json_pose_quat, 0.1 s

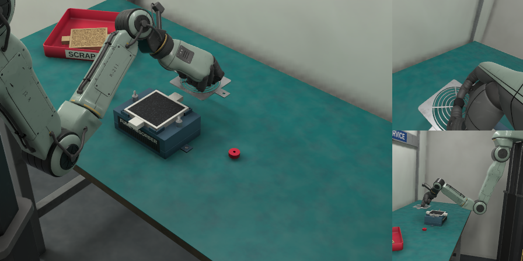R 575 -279 103, 42 -7 -90, -15 -99 0, 7, tips 23 37 128, 24 73 131, 8 53 76, -13 50 68. Base. Camera -693 -530 992, 76 16 -63, 21 -98 1
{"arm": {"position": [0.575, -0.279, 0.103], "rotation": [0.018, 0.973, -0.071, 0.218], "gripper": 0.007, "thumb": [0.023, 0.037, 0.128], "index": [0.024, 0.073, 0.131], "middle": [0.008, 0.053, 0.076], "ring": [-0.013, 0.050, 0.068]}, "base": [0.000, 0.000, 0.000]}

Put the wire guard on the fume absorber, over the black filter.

{"arm": {"position": [0.538, -0.244, 0.121], "rotation": [0.020, 0.974, -0.075, 0.213], "gripper": 0.000, "thumb": [0.023, 0.045, 0.125], "index": [0.025, 0.064, 0.126], "middle": [0.008, 0.054, 0.075], "ring": [-0.013, 0.052, 0.067]}}
